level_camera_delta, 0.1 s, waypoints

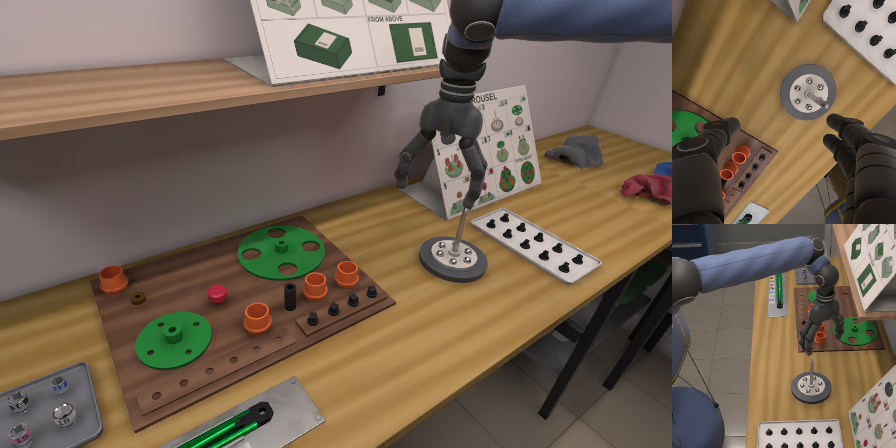R 225 387 733, 0 100 -1, 91 -1 -41, 115, tips 0 -71 180, 15 67 181, -15 67 181. Base. Camera 574, 3 55 83, 100 -6 0

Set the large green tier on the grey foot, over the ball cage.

R500500500500500500537t500479496i500524497m500524497 B500500500
